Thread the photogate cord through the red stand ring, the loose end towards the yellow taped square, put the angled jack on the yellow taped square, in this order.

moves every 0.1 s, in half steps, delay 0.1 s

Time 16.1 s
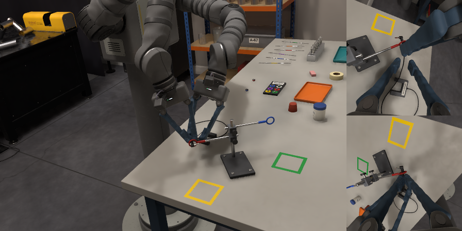C528 R497634465532594489405532501000e489508524 L499638474460581457413482547024e543577583

hold
hold
hold
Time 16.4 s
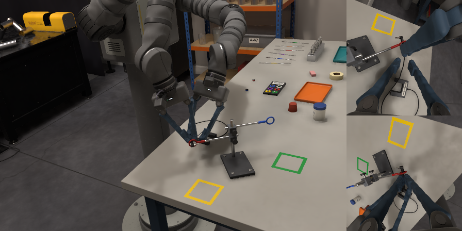C528 R497634465532594489405532501000e489508524 L499638474460581456413482547024e543577583

L499504497
L497508497500500500476
L497508497
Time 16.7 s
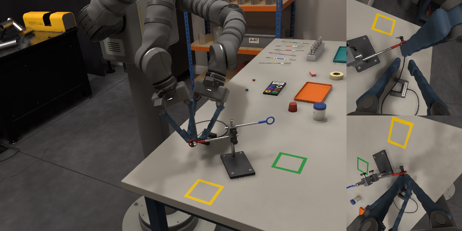C528 R497634466532594489405532501000e489508524 L499638474460581456413482547024e543577583

hold
hold
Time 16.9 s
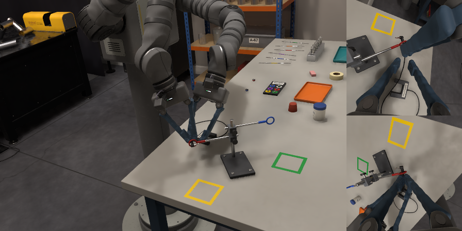C528 R497634466532594489405532501000e489508524 L499639473460581456413482547023e543578583

hold
L498500499
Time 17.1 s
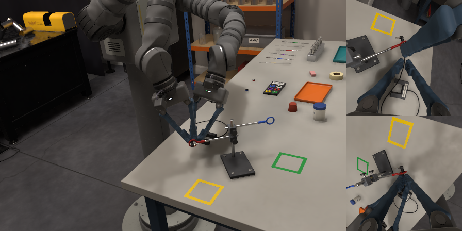C528 R497634466532594489405532501000e489508524 L499639473460581456413482547002e542578583

hold
hold
hold
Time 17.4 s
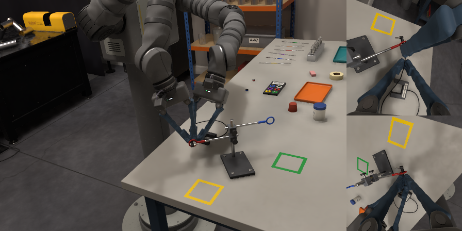C528 R497634465532594489405532501000e489508524 L498639473460581456413482547002e542578583

R499500502500500500510
R500500504
hold
R501498503
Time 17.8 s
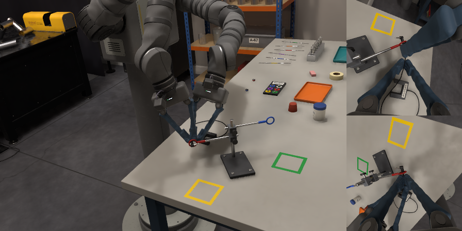C528 R496634466532594489405532501000e489508524 L498639473460581456413482547002e542578583

R495486502
R490472503
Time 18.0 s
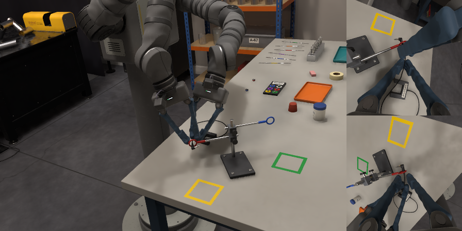C528 R497634466532594489405532501016e489508525 L498639473460581456413482547002e542578583

R485452500502498501500
R483440493506496500500
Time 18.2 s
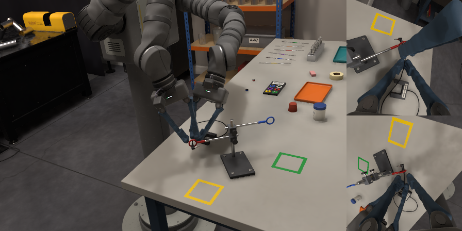C528 R496632466532594489405532501016e488506526 L498639473460581456413482547002e542578583

R492444467516492504500 L501500498
R503460439526488506540e483516444 L501500496
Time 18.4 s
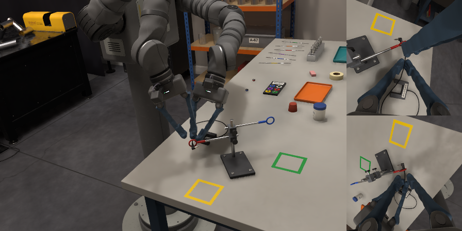C528 R495628466532594490405532500016e486504527 L498639473460581456413482547002e542578583

R511486416535484509500e504564413 L501502492
R515510413540482514500e514602398 L503502488
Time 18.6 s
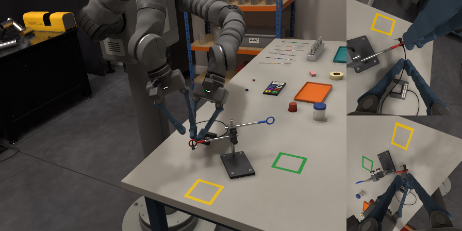C528 R495623462531595496405531499016e484503524 L498639473460581456413482547002e542578583

R515534429542482514500e518626395 L502500490
R513550445540484514500e512634404 L502500490
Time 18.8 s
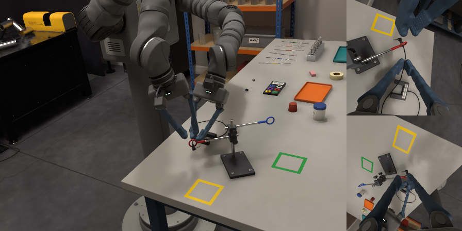C528 R497624453526596512404527497037e486516511 L499639472460581456413482547002e541578582

R511550466532488511500e506616425
R508538480523490507500e499586448
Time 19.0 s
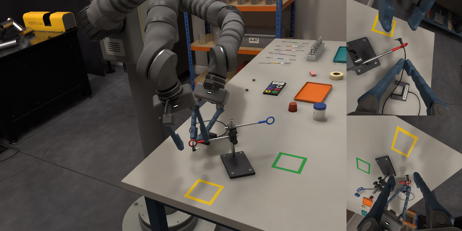C528 R498628448521595525403523495056e487527503 L499639471460581456413482547002e540578581

R506520490
hold
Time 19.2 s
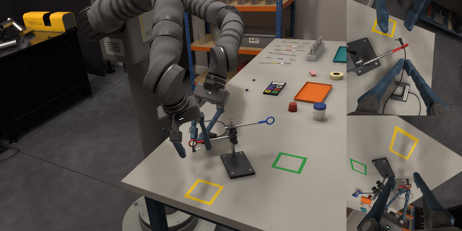C528 R498631447518593531402521494056e487533500 L499639471460581456413482547002e540578581

hold
hold
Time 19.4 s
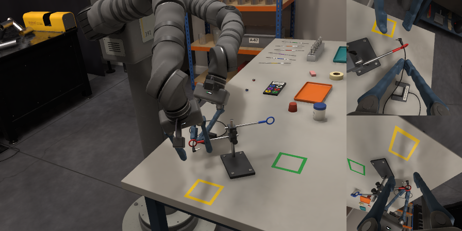C528 R499632447518593533402521494056e487533500 L499639471460581456413482547002e540578581

hold
hold
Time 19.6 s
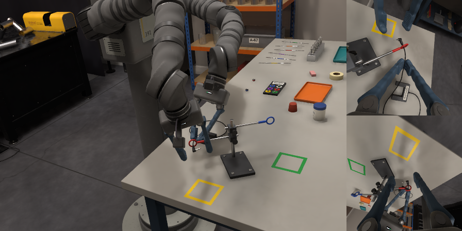C528 R499632447518593532402521494056e487533500 L499639471460581456413482547002e540578581

hold
hold
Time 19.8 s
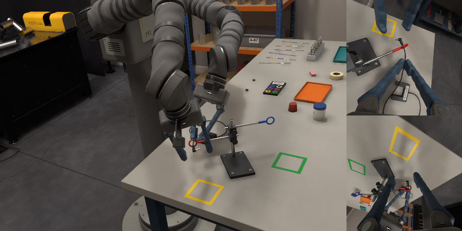C528 R499632447518593532402521494056e487533500 L499639471460581456413482547002e540578581

hold
hold
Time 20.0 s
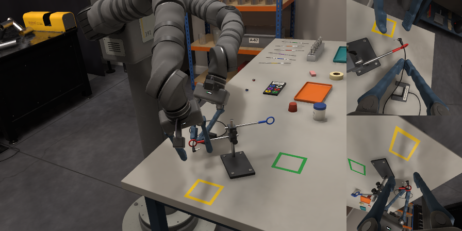C528 R499632447518593532402521494056e487533500 L499639471460581456413482547002e540578581

hold
hold
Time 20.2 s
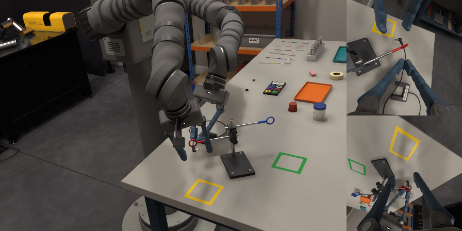C528 R499632447518593532402521494056e487533500 L499639471460581456413482547002e540578581

hold
hold
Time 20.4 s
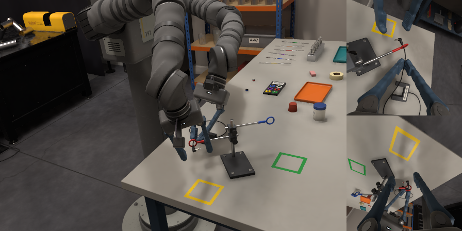C528 R499632447518593532402521494056e487533500 L499639471460581456413482547002e540578581

hold
hold
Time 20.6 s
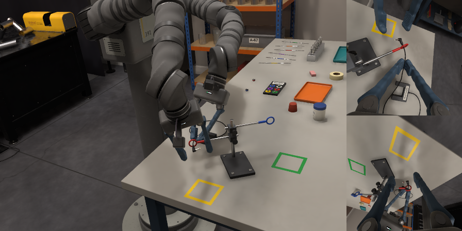C528 R499632447518593532402521494056e487533500 L499639471460581456413482547002e540578581

hold
hold
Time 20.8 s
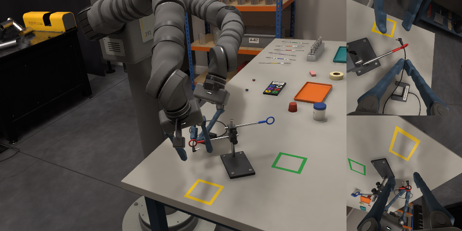C528 R499632447518593532402521494056e487533500 L499639471460581456413482547002e540578581

hold
hold
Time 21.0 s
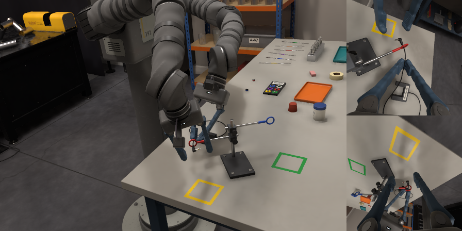C528 R499632447518593532402521494056e487533500 L499639471460581456413482547002e540578581

hold
hold
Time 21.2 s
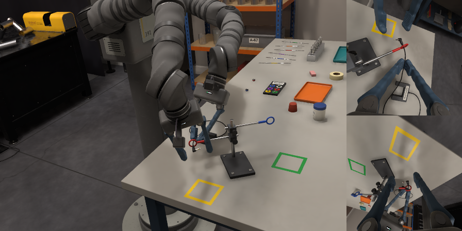C528 R499632447518593532402521494056e487533500 L499639471460581456413482547002e540578581

hold
hold
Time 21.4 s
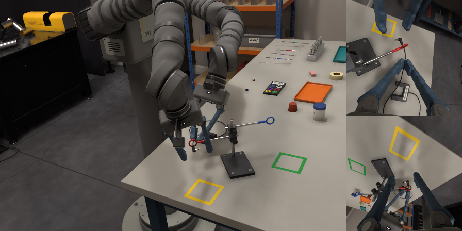C528 R499632447518593532402521494056e487533500 L499639471460581456413482547002e540578581

hold
hold
